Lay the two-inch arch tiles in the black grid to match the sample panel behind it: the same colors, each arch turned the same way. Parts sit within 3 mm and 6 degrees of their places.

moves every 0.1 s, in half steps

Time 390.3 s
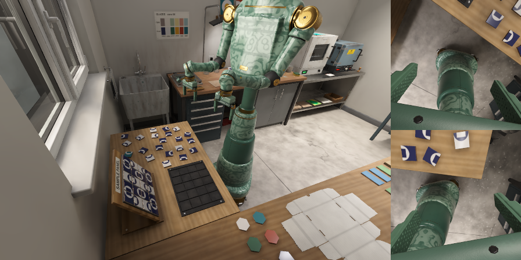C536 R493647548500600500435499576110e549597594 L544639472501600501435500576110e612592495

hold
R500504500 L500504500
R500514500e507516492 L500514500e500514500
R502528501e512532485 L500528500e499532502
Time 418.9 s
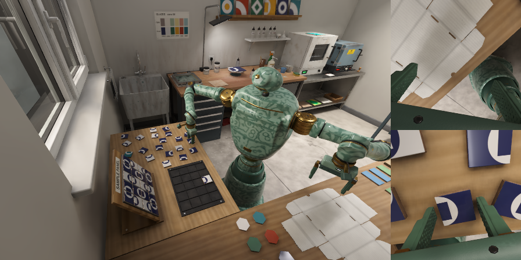C536 R496714502500600500459500591061e496638571 L645662367501600501423500564110e707633392

R500500500500500500460
R500500500500500500460
R500500500500500500490
R500500500500500500490
R501496498500500500490
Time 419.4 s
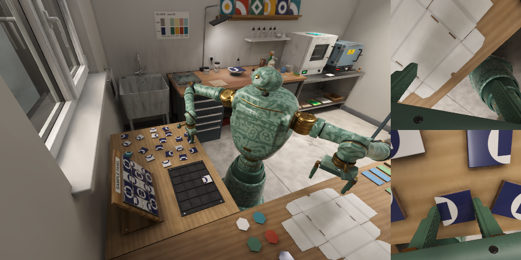C536 R496714502500600500459500591049e496638571 L645662367501600501423500564110e707633392

R503474491
R507452475500502500500
R515458446
R520478420500502500500
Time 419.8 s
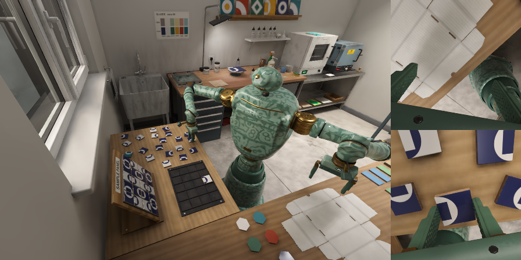C536 R497707496500600500460500592049e494640567 L645662367500600501423500564110e707633392

R521492406500504500500
R524498403
R526500403498502499500e470528396
R526500405498504499500
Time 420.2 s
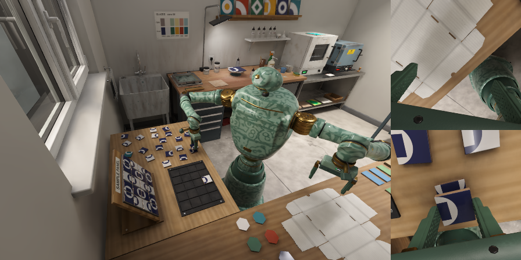C536 R502706475500600500462500593049e485648545 L645662367501600501423500564110e707633392

R524498404
R524500403499502502500
R524498403499504502500
R523500406
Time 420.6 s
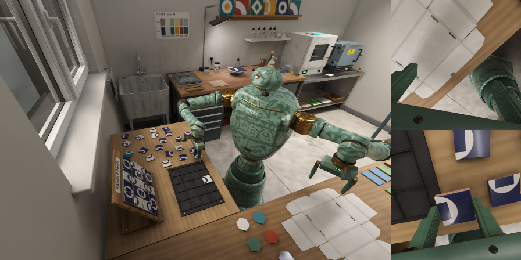C536 R508706454500600501465499594049e483651521 L645662367501600501423500564110e707633392

R522508414498504499500
R519514428
R510510459
R502504488
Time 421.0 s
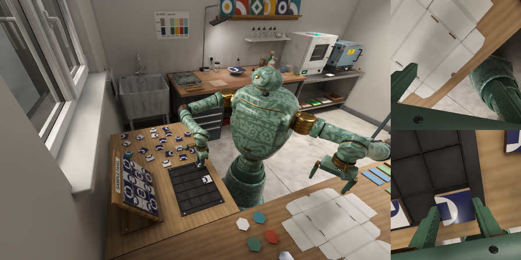C536 R512708438500600501467499594049e486653506 L645662367501600501423500564110e708633392

hold
hold
hold
hold
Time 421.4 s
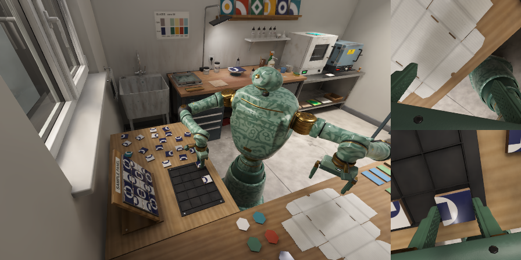C536 R512709439500600500466500594049e486653506 L645662367501600501423500564110e708633392

R500512500
R500524500500502500500
R500520500
R500510500500500500512
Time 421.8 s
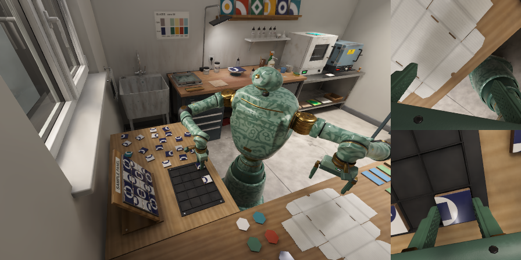C536 R511712438500600500467500595049e487655506 L645662367501600501423500564110e708633392

hold
R499496504
R491480514
R480466527
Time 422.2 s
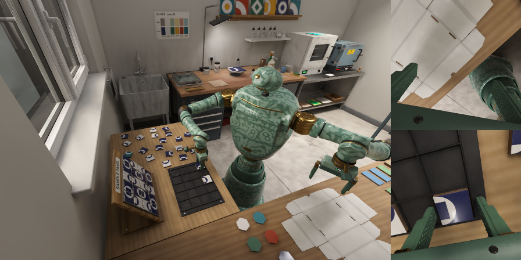C536 R511711439500600500467500594061e486654507 L645662367501600501423500564110e708633392

R462474548
R445488565500498500500
R438498578
R437500580
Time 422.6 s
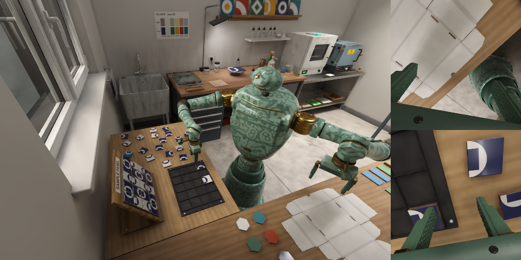C536 R500707452500600500466500594061e483651523 L645662367500600501423500564110e708633392

R436500579
R436500579500498500500
R436500577
R436502577
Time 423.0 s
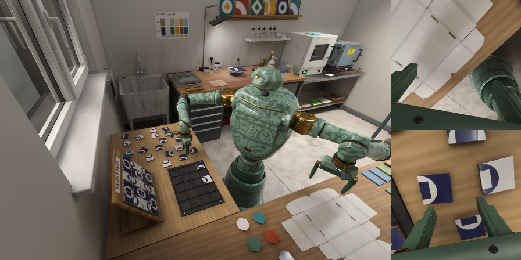C536 R486707469500600499465501594061e484648542 L645662367500600501423500564110e708633392

R443512571
R453520560
R473516535
hold
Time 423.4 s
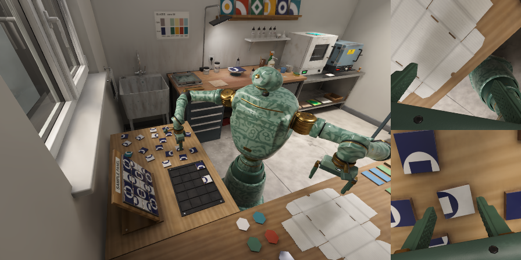C536 R476711482500600500465500594061e487646552 L645662367500600501423500564110e708633392

hold
hold
hold
hold
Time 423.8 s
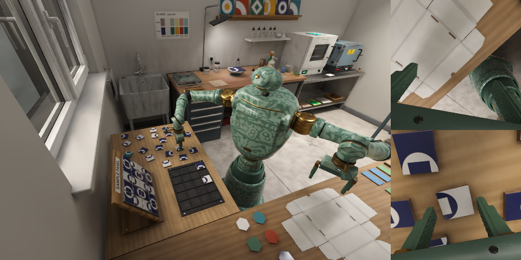C536 R476711482500600500465500594061e487646552 L645662367501600501423500564110e708633392

R498510499500498500500
R498520499500496500500
R500516500
R500508500
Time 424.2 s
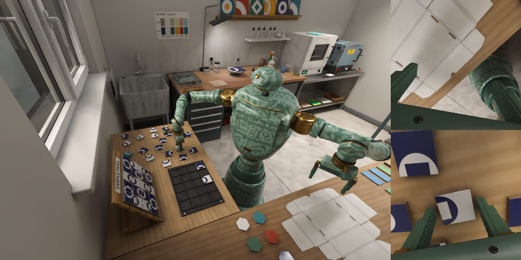C536 R475714481500600500464500593061e487647552 L645662367501600501423500564110e708633392

hold
hold
R502498501500500500460
R501498503500500500460
